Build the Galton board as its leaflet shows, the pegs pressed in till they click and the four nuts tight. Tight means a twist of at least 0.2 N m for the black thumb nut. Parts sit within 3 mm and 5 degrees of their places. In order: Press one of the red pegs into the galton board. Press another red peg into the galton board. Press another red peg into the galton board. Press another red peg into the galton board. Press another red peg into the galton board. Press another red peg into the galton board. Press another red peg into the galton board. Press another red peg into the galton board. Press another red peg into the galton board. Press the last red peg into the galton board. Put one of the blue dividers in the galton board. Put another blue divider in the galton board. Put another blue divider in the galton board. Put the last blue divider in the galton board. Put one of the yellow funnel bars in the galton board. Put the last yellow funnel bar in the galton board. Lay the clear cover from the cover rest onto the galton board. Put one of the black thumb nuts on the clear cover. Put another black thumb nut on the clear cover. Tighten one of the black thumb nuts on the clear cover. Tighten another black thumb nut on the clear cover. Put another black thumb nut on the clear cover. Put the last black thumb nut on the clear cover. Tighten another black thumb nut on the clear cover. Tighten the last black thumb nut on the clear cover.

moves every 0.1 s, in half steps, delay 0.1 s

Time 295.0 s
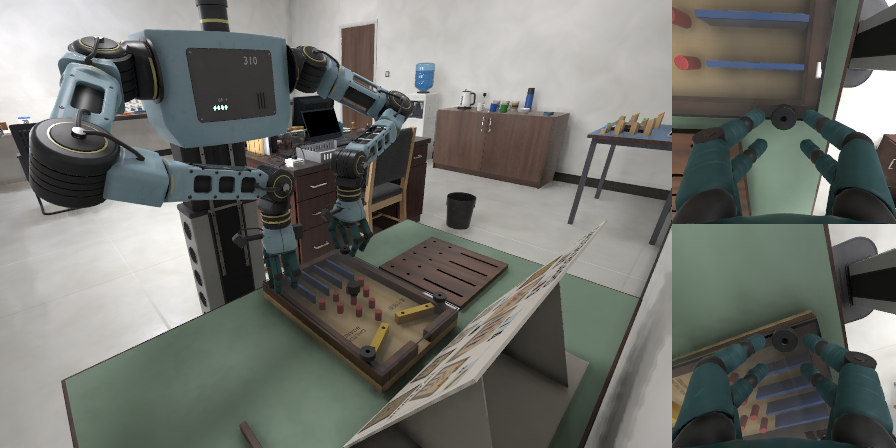C525 R468608406500600499443501582038t518473631i519527631m481526631r481474631e414528358 L506608444500600500417500555039t519527631i519472632m481473631r481527631e541532509

R490498508500438500500 L474500504500348500500
L481498501500390500500
L487498501500436500500
hold
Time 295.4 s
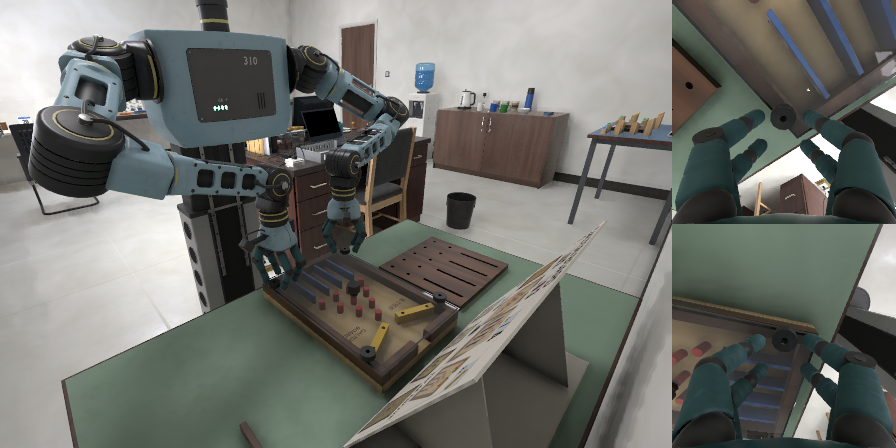C525 R467608407500600500417500556038t518473631i519527631m481526631r481474631e415526357 L503608445500600500401500483039t519527631i519472632m481473631r481527631e539536510

hold
hold
hold
R500500500500510500500t500506500i500495500m500495500r500505500 L503500501499524498500t500494500i500507499m500506500r500495500
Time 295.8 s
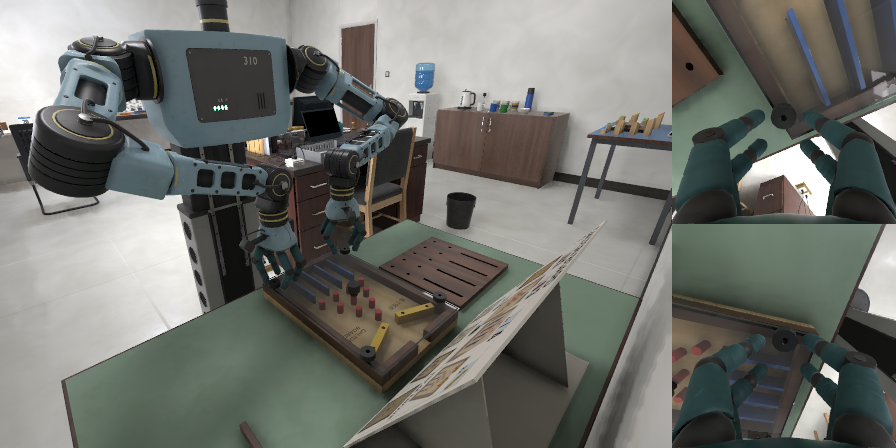C525 R467608407500600500417500556038t518473631i519527631m481526631r481474631e415526357 L503608445500600500403500476039t519527631i519472632m481473631r481527631e539536510

R499500498500518500500t500512500i500489500m500489500r500511500 L505500502499546498500t500488500i500513499m500512500r500489500
Rt500512500i500488500m500489500 L505500502500544500500t500488500i500513500m500512500r500489500
R499500498500510500500i500492500 L503500501502528499500t500495500i500508500m500508500
Rt500505497i500490496m500492497r500508497 Lt500494497i500510496m500509496r500492497
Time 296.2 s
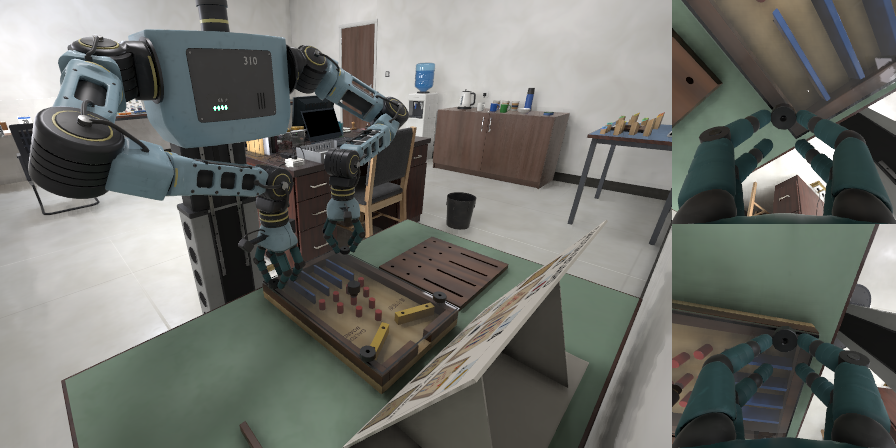C525 R467608407500600500421500562022t518482632i519520632m481517631r481483631e415527358 L504608445500600499400500495022t519518632i519481632m481483631r481518631e539535510

R499500498500508500500t500514493i500477489m500481491r500519491 L500500500500512500500t500486493i500523489m500520490r500481491
R500500496500536500500t500521489i500466481m500471483r500529483 L504500500500546500500t500478489i500533481m500528483r500472484
R505498491500570500500i500466481m500476485 L512498497500588500500i500533481
R506498487500596500500t501523489i500464480m500480488r500520488 L517498495500622500500t500477489i500535480m500520488r500479487e515474488
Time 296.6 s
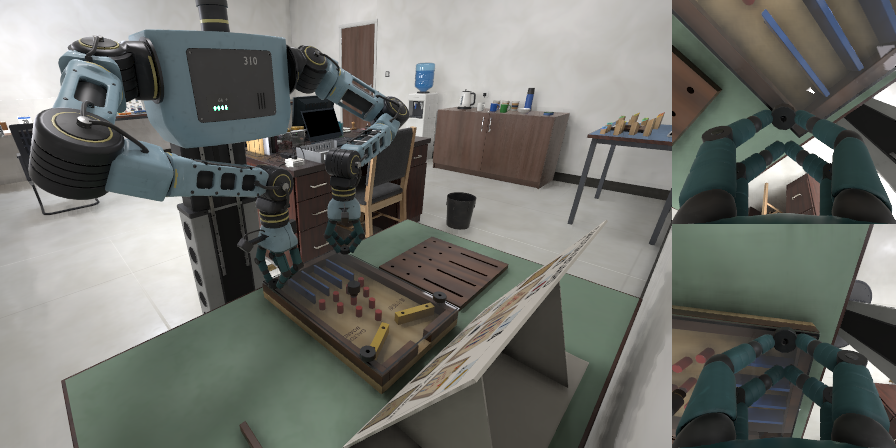C525 R468608406500600500428500569019t518484630i519519631m481505626r481495626e414528358 L504609445500600500400500510019t519517630i519482631m481495626r481506626e540534509

R507498484499610498500 L518498491500638500500e517470483
R504498483499614498500 L516498487500644500500i500535480
R502498482499614498500 L515498483500646500500
R498498484500602500500 L510498481502648499500
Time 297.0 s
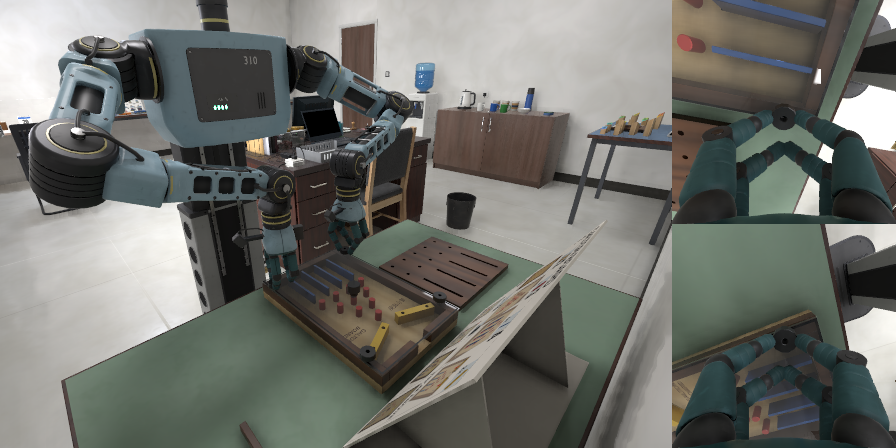C525 R469608404500600500478500598018t519484630i519518631m481505626r481495626e411532359 L507609443500600500433500574018t519517630i519482631m481496626r481506626e542530507

R497498486500588500500 L506496478502644499500
R496498489500576500500 L503496481502624499500
R494498490497572499500 L500498483500602500500e509486473
R492498490497570499500 L497498486500584500500e508486477
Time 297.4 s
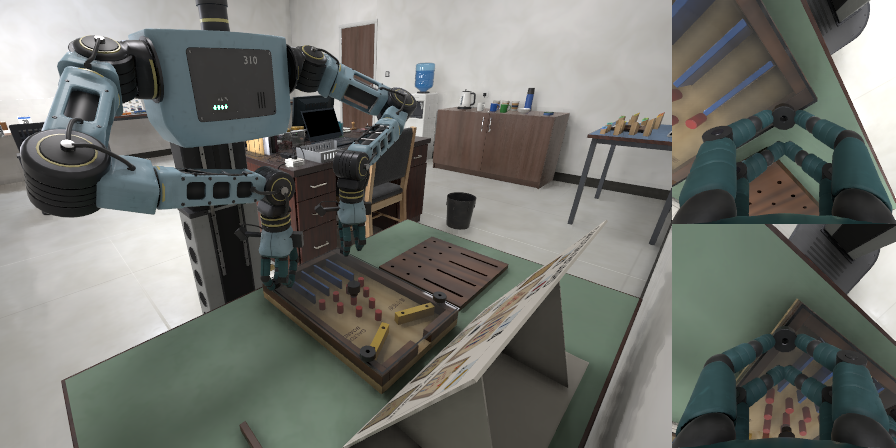C525 R469608401500600500527500596018t519484630i519518631m481505626r481495626e408535359 L509609440500600500501500600019t519517630i519482631m481496626r481506626e544528503

R492498490500570500500 L496498489500574500500e506488478
R492498490500570500500 L496496489500570500500e505490479
R490498491500570500500 L494496490500570500500
R491498493500568500500 L494496490500570500500
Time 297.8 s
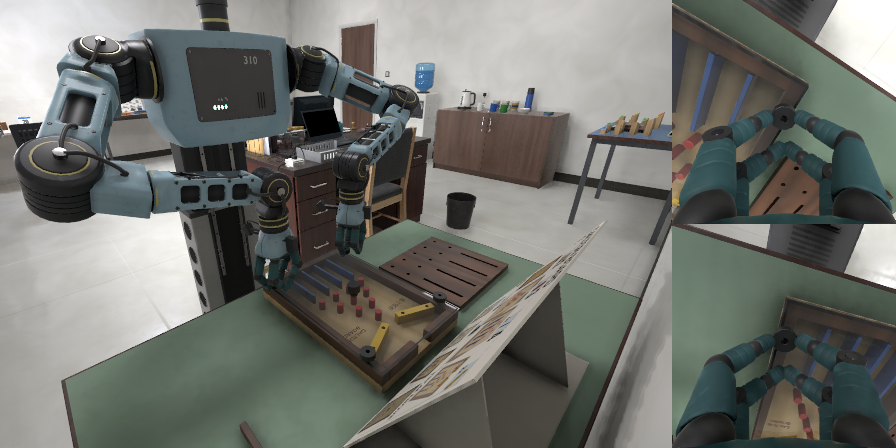C525 R468608400500600500561500579018t519484630i519518631m481505626r481495626e405537360 L508609438500600500542500591019t519517630i519482631m481496626r481506626e545526499

R489498494500568500500 L492498490500570500500
R489498494500568500500e484508502 L492498490500570500500
R488498496500570500500e484508502 L490498491500570500500
R488498496500570500500 L491496493502570499500
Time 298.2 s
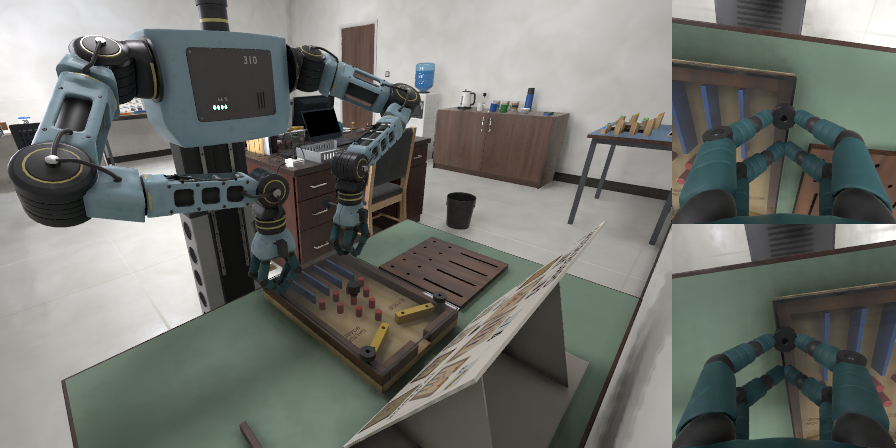C525 R466608399500600500586500551018t519484630i519518631m481505626r481495626e402539361 L507609437500600499573500568018t519517630i519482631m481496626r481506626e545525497

R488498498500570500500 L489496494502570499500
R487498499500570500500 L489496494502570499500
R487498501500570500500 L487496494500570500500
R487498501500570500500 L488498496500572500500e505486479
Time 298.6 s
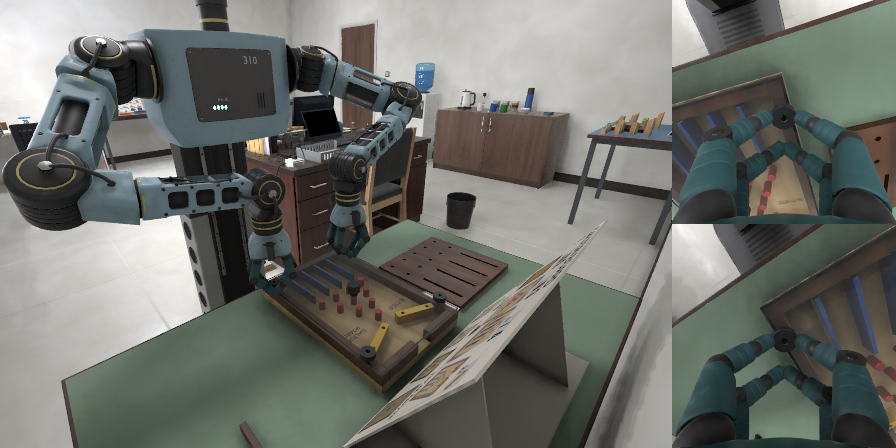C525 R465608398500600500599500515018t519484630i519518631m481505626r481495626e399541362 L506609436500600500593500536019t519517630i519482631m481496626r481506626e545524494

R487498501499568498500 L486496497500572500500
R488498503499568498500 L487496499500572500500
R488498503500570500500t499522490i501465480 L487496499500570500500
R489498504500570500500i501465480 L487498501500570500500
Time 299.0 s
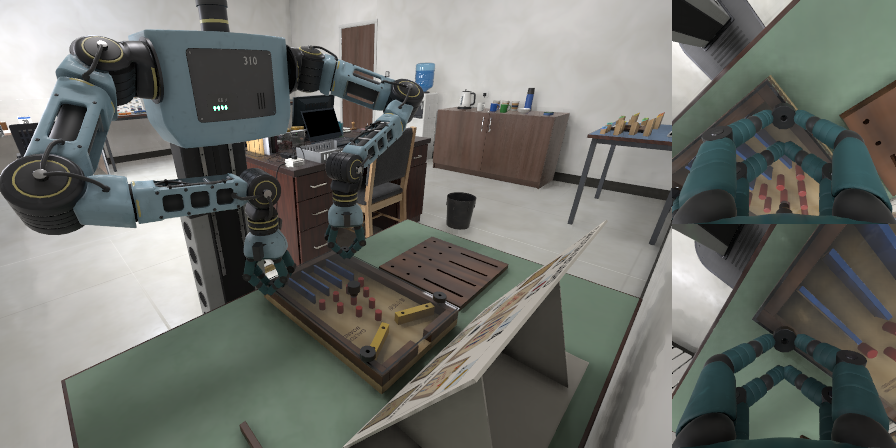C525 R463608398500600500597500477018t519483630i519518630m481505626r481495626e396544363 L504609435500600500600500497019t519517630i519482631m481496626r481506626e546522491

R489498504500570500500i501465480 L487496501502570499500
R490498506500570500500i501465480e487512510 L488496503501572497500t499477490i501536479
R490498506500568500500i501465480e489510511 L488496503501570497500
R491498506500556500500i501465480 L491496504500558500500
